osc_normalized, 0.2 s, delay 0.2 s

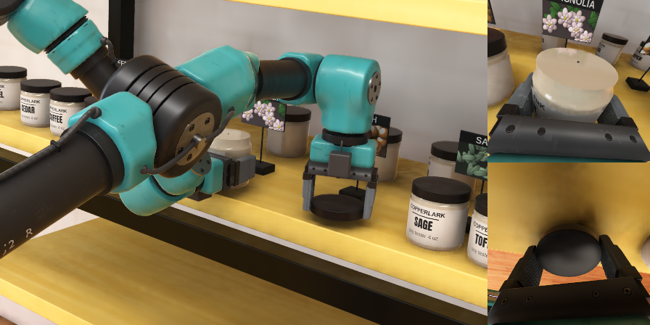R 839 -97 28, 0 0 -100, 55 -83 0, 82. L 807 127 44, 98 18 0, 18 -98 0, 80. Camera -61 -823 425, 66 69 -28, 74 -67 7

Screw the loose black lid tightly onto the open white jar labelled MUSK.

[-0.034, -0.008, 0.001, 0.000, 0.000, 0.000, -0.49, -0.011, -0.002, 0.005, 0.000, 0.000, 0.000, -0.49]
